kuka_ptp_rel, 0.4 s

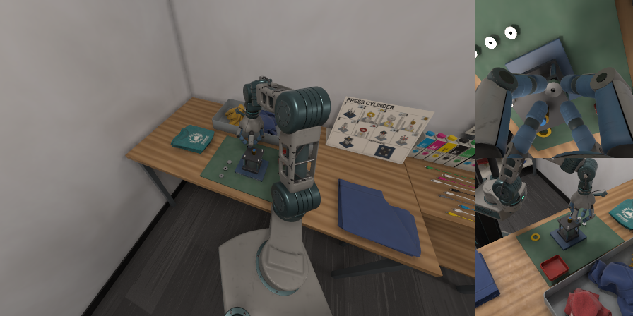R joints 24 -32 14 101 0 65 110, 582 -20 171, 0 0 -100, -22 -98 0, 31, tips 0 -25 157, 25 0 157, 0 25 158, -25 0 158. Torso joints 586. Base. Camera 16 149 734, 64 -12 -76, -18 -98 0

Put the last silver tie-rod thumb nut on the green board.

PTP_REL {A1 -3.88, A2 5.74, A3 -0.72, A4 1.77, A5 -0.58, A6 -0.90, A7 32.48}
SET_torso({t1 -1.0})
